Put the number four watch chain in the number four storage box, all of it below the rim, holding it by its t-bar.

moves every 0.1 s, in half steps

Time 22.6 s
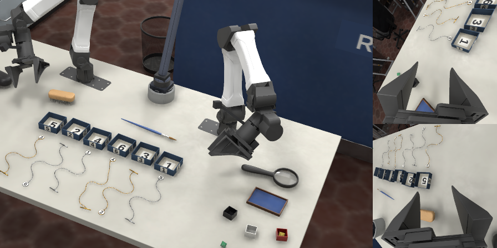C539 R383809682520570431405530503075 L540808601438570465504548588075

hold
L494500498496506499500
L483500496488514495495
L468500489475528492500
L454500480463544488495
L443502468450556484500
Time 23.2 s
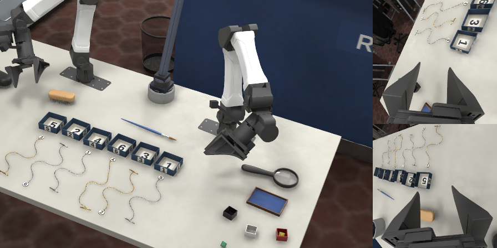C539 R383809682520570431405530503075 L536808601436569468513552584065

L433502459440566481496
L422504453433570480500
L416506448429574479496
L414508443426574479500
L416510442426574479495
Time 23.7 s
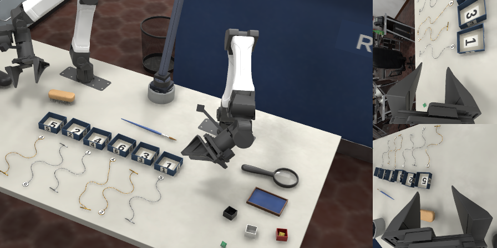C539 R383809682520570431405530503075 L520809595429566475548571551057

L416510445424574478500
L416512448426574477495
L412514449427574478500
L406516447428574476496
L403520447428576476500
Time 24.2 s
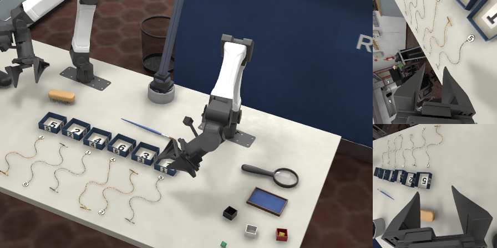C539 R383809682520570431405530503075 L502810587426565483566575494043

L403522444428576476495
L407526445428576476500
L410528448431576476494
L414528453433576475500
L418530457434576473496
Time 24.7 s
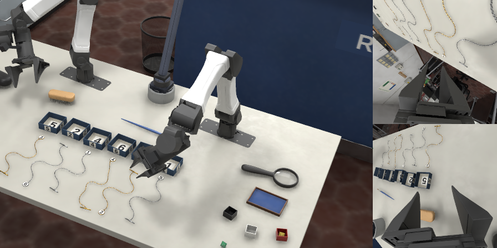C539 R383809682520570431405530503075 L481813578426566489557553438032

L421532460434576473500
L424536462435576471500
L425542465435576471500
L427550465435578471500
L433556467438574471500
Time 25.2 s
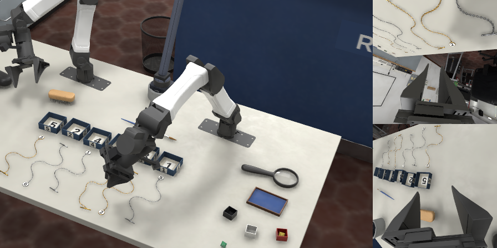C539 R383809682520570431405530503075 L463817570430571494525517405028

L444558471442568472500
L455556475452556476500
L469554481464542480500
L480548483476528485500
L490540487
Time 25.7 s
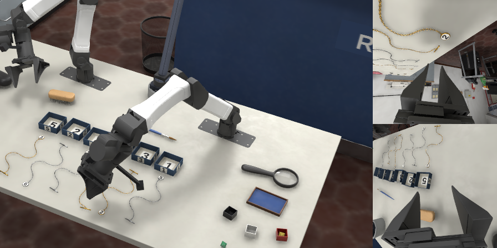C539 R383809682520570431405530503075 L452826566436577495494489401028

L496528489
L499518492
L501512496
hold
hold
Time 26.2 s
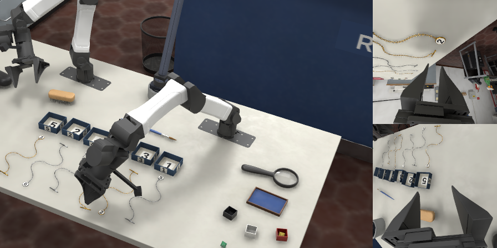C539 R383809682520570431405530503075 L451829565437578495490486401028

L503508497500502497488
L497516495497502500500
L494526492496500502500
L492538494
L492542494496500502500
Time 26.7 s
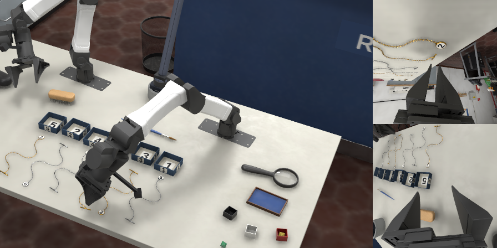C539 R383809682520570431405530503075 L451832565438578496490487401016

L495536493497500500500
L500532494
L501526496498500499500
L503524497500500497500
L503520500501500496500
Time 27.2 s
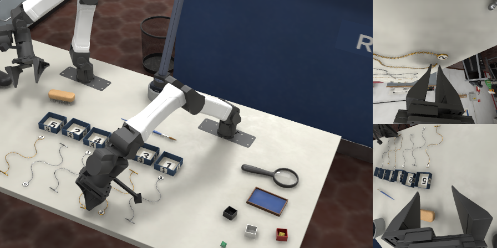C539 R383809682520570431405530503075 L451837566438579496490487401016

L505518504503498497484
L505520504
L506518502501498496500
hold
L509518502502498494500
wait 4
L509504508504498495500
L510486516
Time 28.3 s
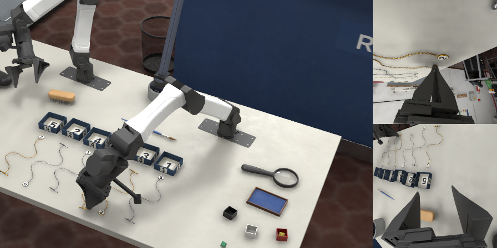C539 R383809682520570431405530503075 L451838566438578496490487401003

L516458537506498500500
L522426561507498501500
L524396577508496506500
L520382588508496509500
L521380596511496512500
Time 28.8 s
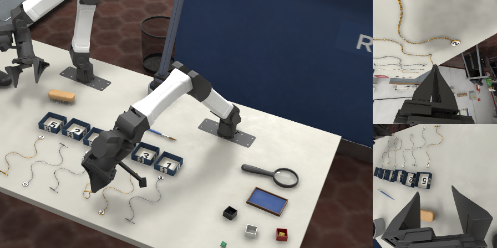C539 R383809682520570431405530503075 L454825575437577497490488401003

L520380600512496513500
L523384603514496514500
L525386604517496514500
L529390605518496515500
L530390607518498515500
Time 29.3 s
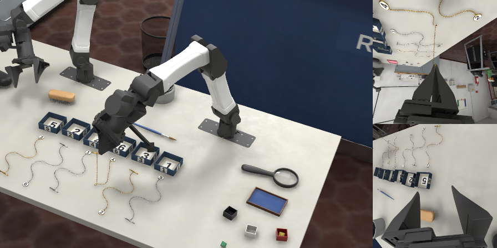C539 R383809682520570431405530503075 L458802592430571499492491401003

L529384611518498515500
L524378612518498515500
L524376609517498514500
L525378604517498514500
L522380595517496511500
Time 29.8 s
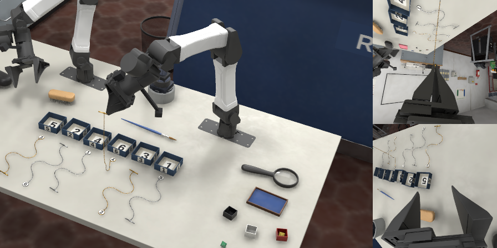C539 R383809682520570431405530503075 L462778610421562502493494400003

L517384585515496510500
L507392576515496507500
L500402571512494505500
L493426564512492502500
L485456561
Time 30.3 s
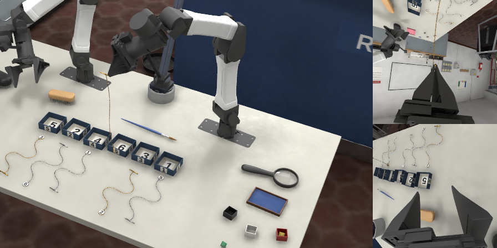C539 R383809682520570431405530503075 L461754624415553505492496400003

L481484557511490493500
L476500556508488494500
L476506553
L473508551504488495500
L470502545501488498500
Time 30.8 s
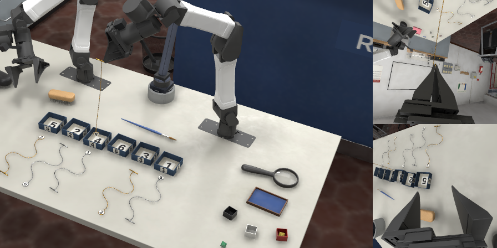C539 R383809682520570431405530503075 L456753636417555506494501400003

L468498541
L470496530
L477496518
hold
hold
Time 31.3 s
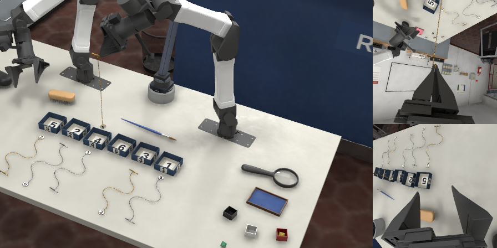C539 R383809682520570431405530503075 L453753643417556504496501400003

L491494495
hold
hold
hold
hold
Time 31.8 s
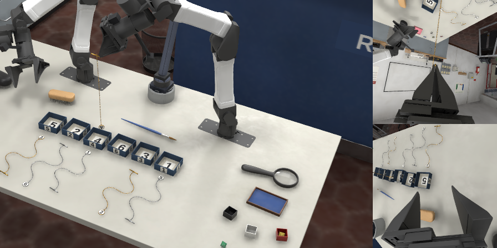C539 R383809682520570431405530503075 L452753643417556503497501400003

hold
hold
hold
hold
hold
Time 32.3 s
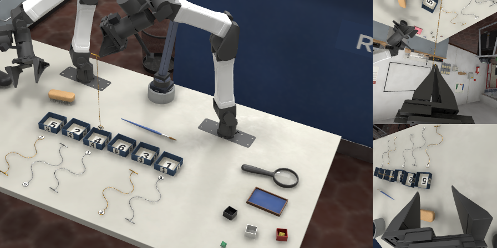C539 R383809682520570431405530503075 L452753643417556503497501400003

hold
hold
hold
hold
hold
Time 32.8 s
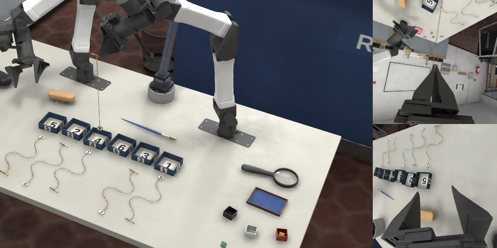C539 R383809682520570431405530503075 L452753643417556503497501400003

hold
hold
hold
hold
hold
L496512492497498497500
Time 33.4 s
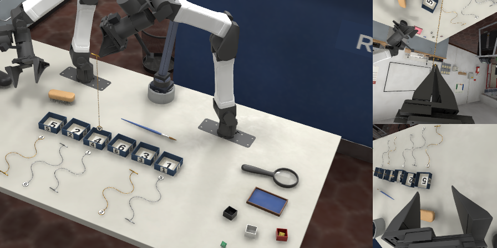C539 R383809682520570431405530503075 L452753643417556503497501400003

L498530487495498493500
L496560483495498488500
L493586484493500484500
L492600488493500481500
L491604489493500481500
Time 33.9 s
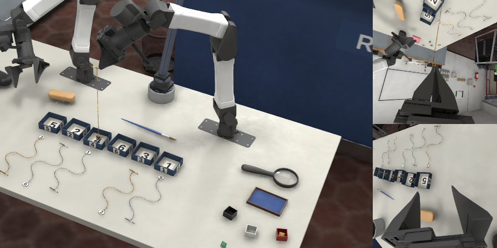C539 R383809682520570431405530503075 L453766642423564502498501400003

L489604491493498484500
L488604493493498484500
L485606493494498485500
L482604493493500486500
L482604493493500486500
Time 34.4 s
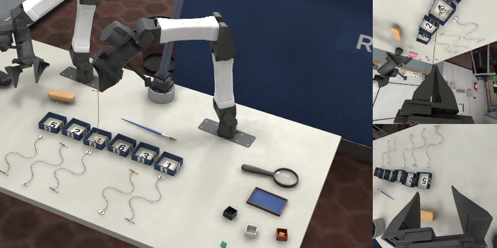C539 R383809682520570431405530503075 L453787642434575501499501400003

L482604493495500488500
L483604496495498488500
L482606500496496489500
L479606503496496492500
L478604505496496492500
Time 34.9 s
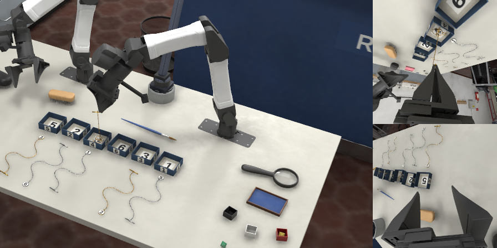C539 R383809682520570431405530503075 L452808643444583501498500400003

L478604505497496495500
L476602506497496495500
L482596509498496496500
L485586508500496497500
L490570505498496499500
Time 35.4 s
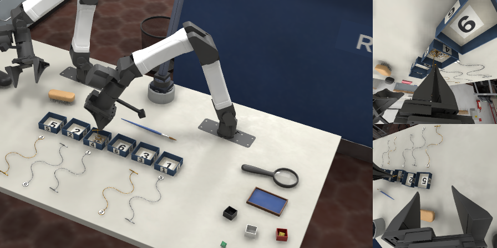C539 R383809682520570431405530503075 L451828646451587501499500400003

L493554502500496500500
L494536500499496502500
L494522498499498502500
L494512498499498502500
hold
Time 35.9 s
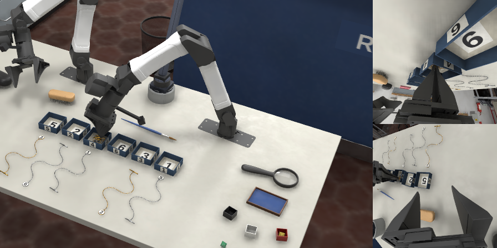C539 R383809682520570431405530503075 L451835646452588500499500400003

hold
hold
hold
hold
hold
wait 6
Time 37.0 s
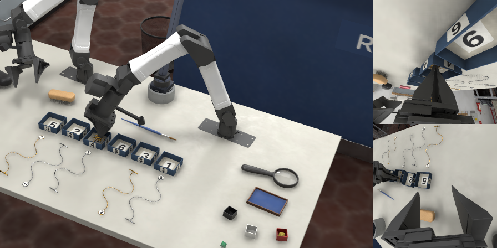C539 R383809682520570431405530503075 L451836646452588500499500400003

hold
hold
hold
hold
hold
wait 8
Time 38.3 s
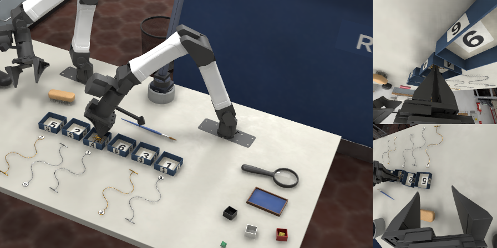C539 R383809682520570431405530503075 L451836646452588500499500400003

hold
hold
hold
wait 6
L498502499500498500511
L498500499
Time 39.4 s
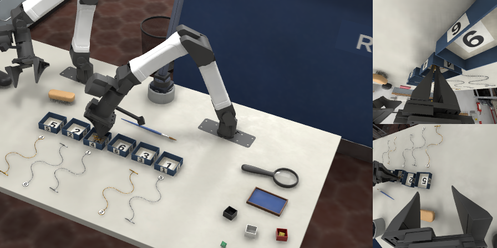C539 R383809682520570431405530503075 L451836646452588500499500400014

L501488498
L503474500
L508446499
L513418500500498500522
L521396502500498497500
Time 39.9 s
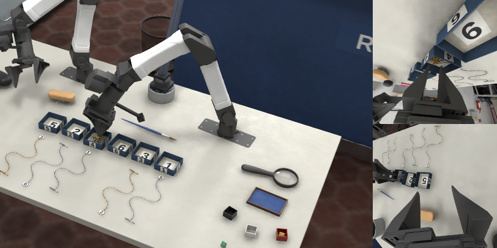C539 R383809682520570431405530503075 L450829646450587500499500400035

L533388504500498494523
L542398506
L546416505502498488500
L543448505
hold
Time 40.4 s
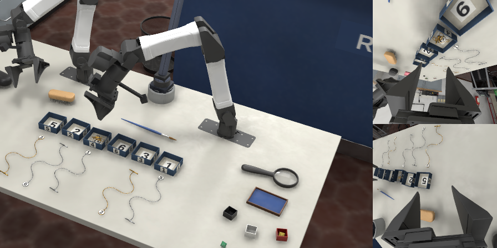C539 R383809682520570431405530503075 L453810646448586499499499400058

hold
hold
hold
hold
hold
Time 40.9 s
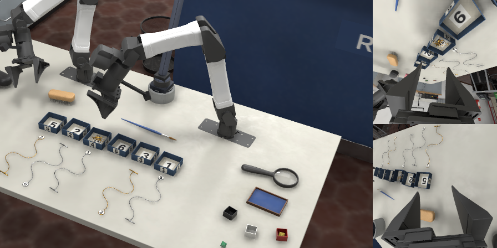C539 R383809682520570431405530503075 L456810647452588500499500400058

hold
hold
hold
hold
hold
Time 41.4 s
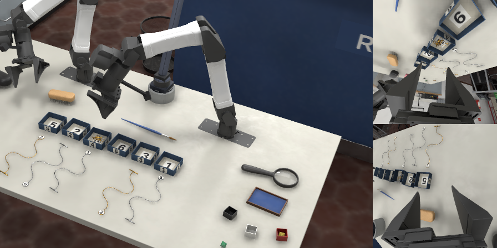C539 R383809682520570431405530503075 L456810647452588500499500400058

hold
hold
hold
hold
hold
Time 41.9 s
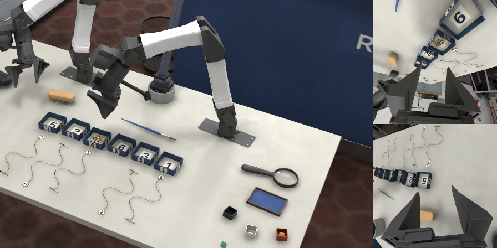C539 R383809682520570431405530503075 L456810647452588500499500400058

done
